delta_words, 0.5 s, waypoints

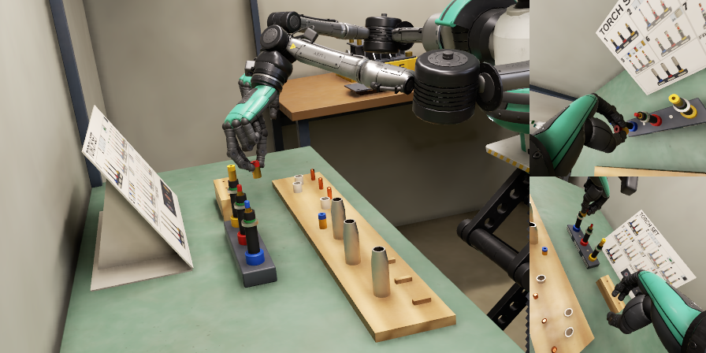R -39 337 1415, 0 100 0, -73 0 -68, 29, tips 15 25 124, 23 69 126, 6 69 125, -10 40 66, -21 39 59. L -64 346 1097, 12 98 -18, 86 -1 50, 5, tips 15 -34 124, 23 -51 125, 6 -58 125, -10 -43 56, -22 -42 51. Base. Camera 519, -4 32 95, 99 12 0

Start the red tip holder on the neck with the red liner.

R right 0 tipaway 0 open 1t500500500i500500500m500500500r500500500l500500500 L left 34 down 7 away 11 ccw 13 close 5t499491497i499502499m500507497r500500500l501500500 B500500500
